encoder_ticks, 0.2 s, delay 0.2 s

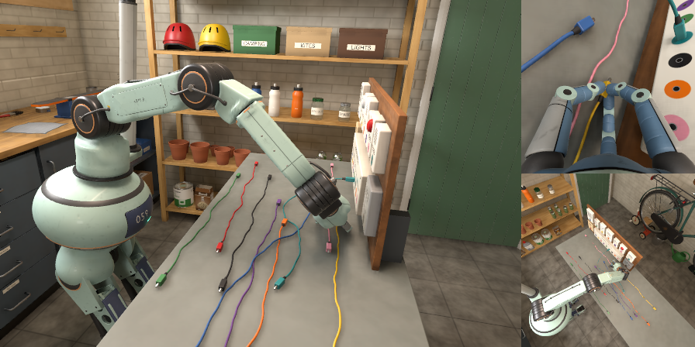R joints 15 60 65 -117 -66 116, 659 25 17, 23 76 -61, 92 3 39, 6, tips 0 -13 145, 5 2 145, -11 8 146. Torso joints 291. Base. Camera 621 -855 477, -19 91 -36, 98 22 3
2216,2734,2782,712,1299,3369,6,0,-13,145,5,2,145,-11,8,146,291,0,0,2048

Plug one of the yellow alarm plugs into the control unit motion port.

2225,2676,2871,756,1313,3337,0,0,-7,143,0,0,142,-5,2,142,291,0,0,2048
